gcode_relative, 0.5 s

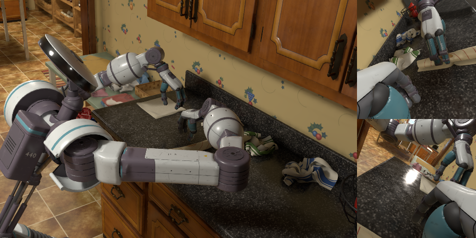R 688 -11 984, 3 20 -98, 11 97 20, 38, tips 21 29 153, 30 87 155, 6 87 154. L 751 192 1037, 0 0 -100, -42 91 0, 45, tips 21 -26 153, 30 -91 155, 6 -91 154. Base. Camera -399 -1274 1957, 56 68 -47, 79 -61 6

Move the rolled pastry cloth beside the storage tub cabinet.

T1 G91 G1 X-4.2 Y-32.7 Z1.9 A-0.9 B-0.2 C1.1 S53.4
T1 M100 (thumb) 0.6 -7.5 0.0
T1 M100 (index) 0.1 6.4 0.0
T1 M100 (middle) -0.1 6.3 0.1
T2 G91 G1 X0.0 Y0.0 Z0.0 A0.0 B0.0 C0.0 S45.1
